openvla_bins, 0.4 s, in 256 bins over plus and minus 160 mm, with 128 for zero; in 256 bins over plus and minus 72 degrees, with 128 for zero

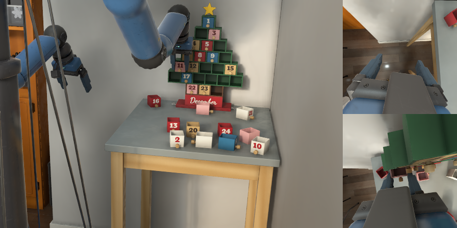R 34 -186 1693, 4 71 70, 99 8 -13, 40. L -350 -103 1621, 16 70 70, 92 14 -36, 94. Base. Camera 1259, 4 -95 -30

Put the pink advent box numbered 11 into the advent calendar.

128 127 130 128 128 128 93 128 128 128 128 128 128 255 128 128 128
